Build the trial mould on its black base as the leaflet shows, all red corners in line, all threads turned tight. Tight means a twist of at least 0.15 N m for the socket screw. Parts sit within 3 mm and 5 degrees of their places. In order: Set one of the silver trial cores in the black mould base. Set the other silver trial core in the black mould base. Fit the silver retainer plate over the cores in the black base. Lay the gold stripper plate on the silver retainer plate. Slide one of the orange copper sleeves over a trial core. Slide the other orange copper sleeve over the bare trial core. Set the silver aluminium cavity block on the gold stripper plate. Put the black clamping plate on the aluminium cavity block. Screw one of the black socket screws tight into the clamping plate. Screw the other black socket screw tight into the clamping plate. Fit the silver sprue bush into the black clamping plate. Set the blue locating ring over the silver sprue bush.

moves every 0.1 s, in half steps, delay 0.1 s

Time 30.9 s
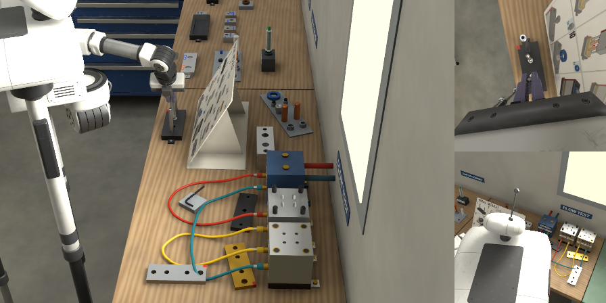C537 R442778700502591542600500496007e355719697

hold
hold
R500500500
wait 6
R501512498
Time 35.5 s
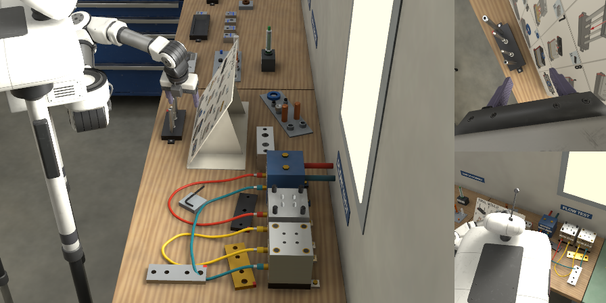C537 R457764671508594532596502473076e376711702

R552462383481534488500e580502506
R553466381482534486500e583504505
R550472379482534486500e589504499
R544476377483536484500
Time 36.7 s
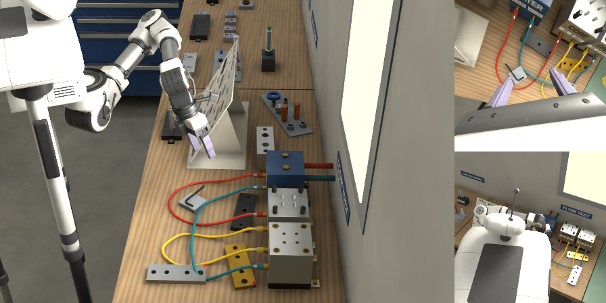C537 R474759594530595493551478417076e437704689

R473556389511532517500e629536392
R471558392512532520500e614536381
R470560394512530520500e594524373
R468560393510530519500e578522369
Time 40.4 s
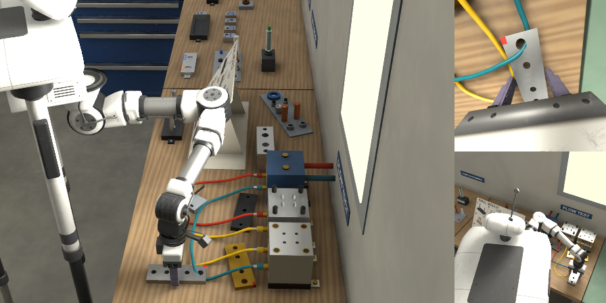C537 R456807527499600500495500400056e482729611

R500500500500500500490
R500500500500500500490
R500500500500500500490
R493498501
R482494500
R462490498
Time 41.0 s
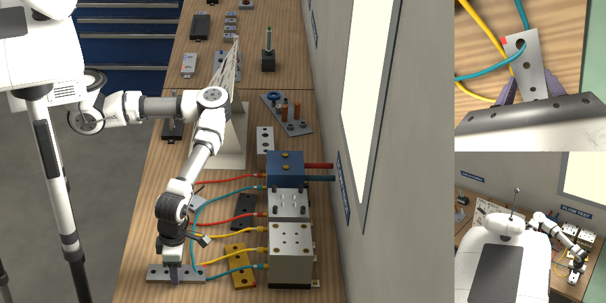C537 R455807527500600501495501400056e482729611

R443488497
R442478499
R455462499
R476444503
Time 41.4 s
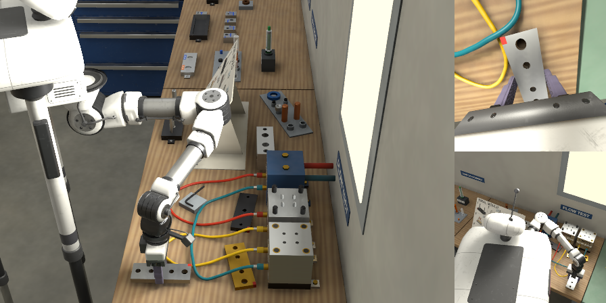C537 R444805527499600501495501400056e481728607

R494440508
R508446527
R519450550
R526450575
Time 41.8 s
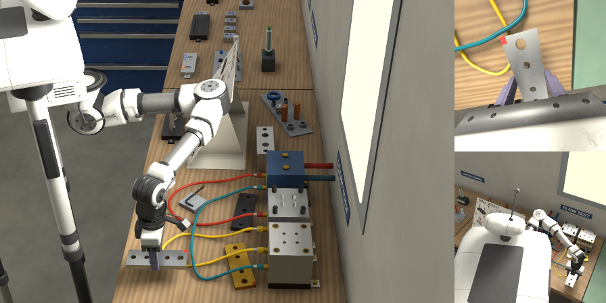C537 R444794531499600500495500400056e481722610

R532446594e491480613
R534444604500496500500e481484626
R534446608500490500500e469478633
R534448612500480500500
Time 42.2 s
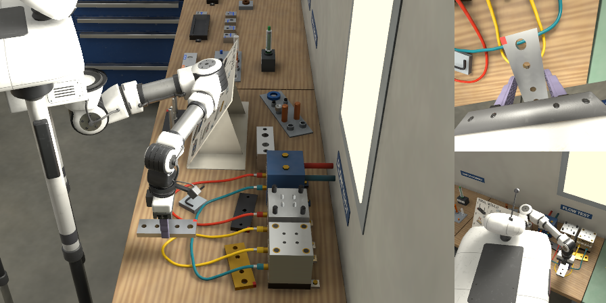C537 R450783551499600500497500400056e479718632

R533448614502470501500
R530450615502462501500
R526454615500458500500
R522456618500456500500
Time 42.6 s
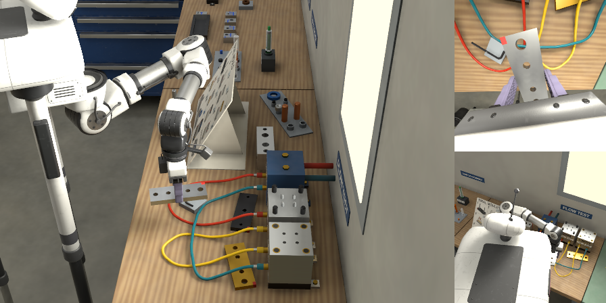C537 R457774575499600500520500402056e467713661

R518458620500454500500e396500613
R515462623500450500500e383504606
R507468624500448500500e373506596
R500472624500448500500e365512585
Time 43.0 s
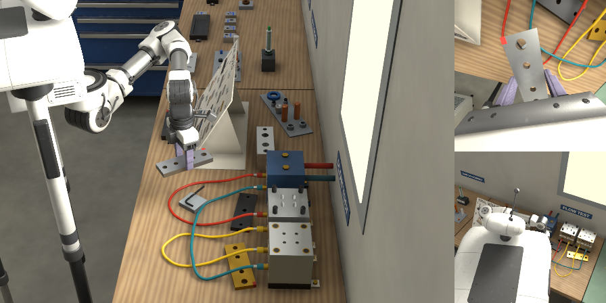C537 R460766600499600499551500414056e445712686

R493476625500448500500
R487482624502448501500
R480488625502448501500
R475494625500450500500e350532532
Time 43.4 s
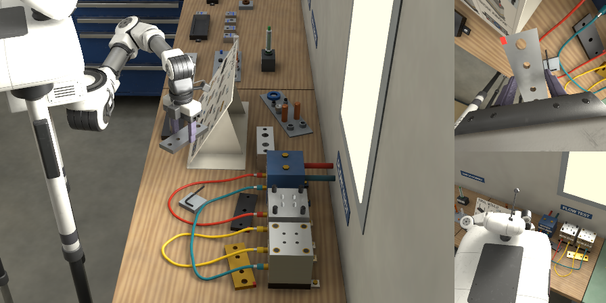C537 R458763626499600499579500439056e416715702

R469498624500450500500e343518515
R465500622500452500500e342496496
R462502620500456500500e353498484
R457506620500458500500e369520479
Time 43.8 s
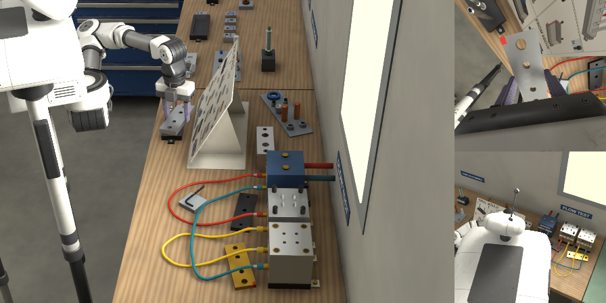C537 R451763652500600499595500470056e383719705

R456510619500462500500e381514469
R456510619502470501500e392492461
R454510618502482501500e409498462
R451512614e425520467
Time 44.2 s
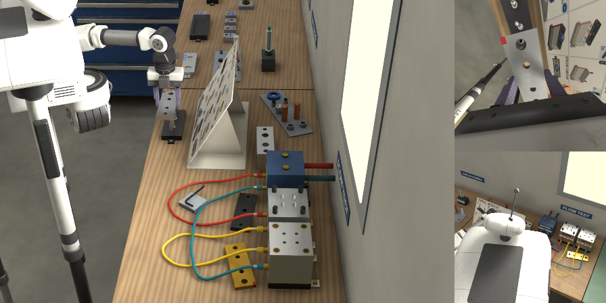C537 R441766676500600499600500493056e357721699

R453516611e438528472
R458514598500498500500
R465510579
R475508557
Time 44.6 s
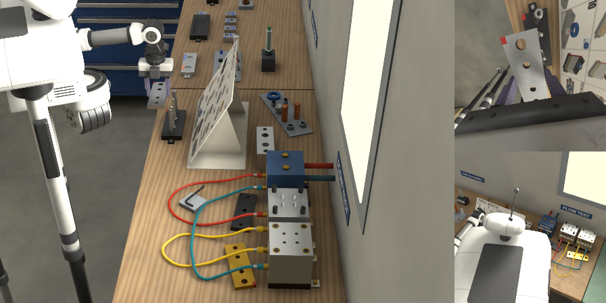C537 R432770697500600499600500495056e344725693

R483506541
R489502526
R493500514
R496498507
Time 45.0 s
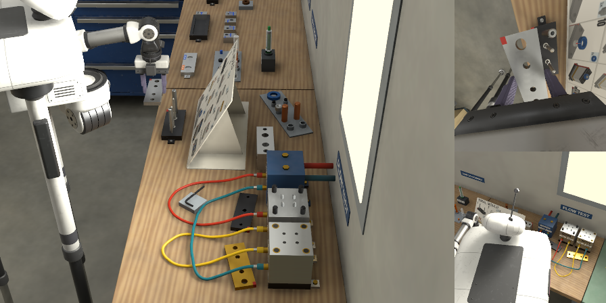C537 R428772705500600499600500495056e341727691

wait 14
R498494499
hold
hold
hold
R517496498
